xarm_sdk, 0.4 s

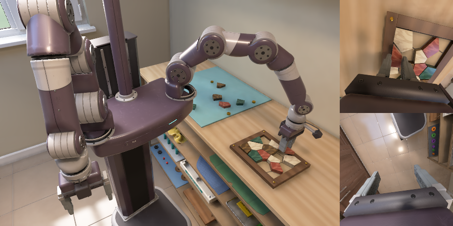R 248 -301 1067, 0 0 -100, 26 96 0, 94. L 423 468 916, 0 0 -100, -14 -99 0, 29. Base. Camera 680 -346 1645, -63 48 -60, 62 78 -2
right.set_servo_cartesian([248.1, -301.1, 1067.1, 179.8, -0.1, 164.7])
right.set_gripper_position(850)
left.set_servo_cartesian([423.3, 467.9, 915.6, -179.7, 0.1, -8.3])
left.set_gripper_position(262)
base.move(0.0, 0.0, 0.0)

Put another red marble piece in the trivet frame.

right.set_servo_cartesian([248.3, -301.1, 1067.0, 179.8, -0.1, 164.7])
left.set_servo_cartesian([423.9, 467.5, 913.1, -179.8, 0.2, -8.1])
left.set_gripper_position(209)
base.move(0.1, 0.0, 0.0)
